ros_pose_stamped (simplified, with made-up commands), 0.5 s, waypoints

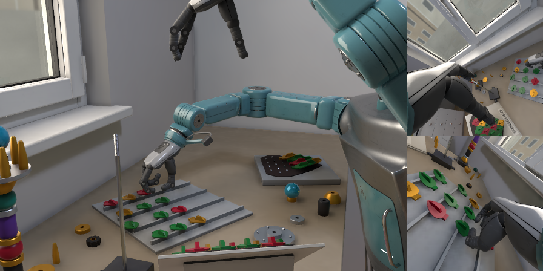R 682 -185 35, 5 8 -100, 84 54 9, 9, tips 17 30 107, 18 64 108, 7 43 74. L 561 87 416, 0 0 -100, -100 0 0, 96, tips 15 12 123, 21 -106 124, 4 -106 125. Base. Camera 618 846 464, -5 -96 -26, -100 6 -1
right_pose: {position: {x: 0.6817, y: -0.1845, z: 0.0355}, orientation: {x: 0.479, y: 0.876, z: 0.048, w: 0.004}}
right_gripper: {position: 0.0088}
right_thumb: {thumb_x: 0.0174, thumb_y: 0.0300, thumb_z: 0.1066}
right_index: {index_x: 0.0178, index_y: 0.0642, index_z: 0.1081}
right_middle: {middle_x: 0.0066, middle_y: 0.0433, middle_z: 0.0740}
left_pose: {position: {x: 0.5607, y: 0.0869, z: 0.4156}, orientation: {x: -0.707, y: 0.707, z: 0.000, w: 0.000}}
left_gripper: {position: 0.0960}
left_thumb: {thumb_x: 0.0152, thumb_y: 0.0120, thumb_z: 0.1231}
left_index: {index_x: 0.0212, index_y: -0.1057, index_z: 0.1242}
left_middle: {middle_x: 0.0041, middle_y: -0.1062, middle_z: 0.1253}
base: {forward: 0.0000, left: 0.0000, turn_left: 0.000}

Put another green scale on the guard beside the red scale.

right_pose: {position: {x: 0.6699, y: -0.1705, z: 0.0217}, orientation: {x: 0.482, y: 0.874, z: 0.058, w: -0.009}}
right_gripper: {position: 0.0035}
right_thumb: {thumb_x: 0.0174, thumb_y: 0.0331, thumb_z: 0.1066}
right_index: {index_x: 0.0183, index_y: 0.0578, index_z: 0.1082}
right_middle: {middle_x: 0.0066, middle_y: 0.0433, middle_z: 0.0742}
left_pose: {position: {x: 0.5607, y: 0.0871, z: 0.4156}, orientation: {x: -0.707, y: 0.707, z: 0.000, w: 0.000}}
base: {forward: 0.0000, left: 0.0001, turn_left: 0.000}
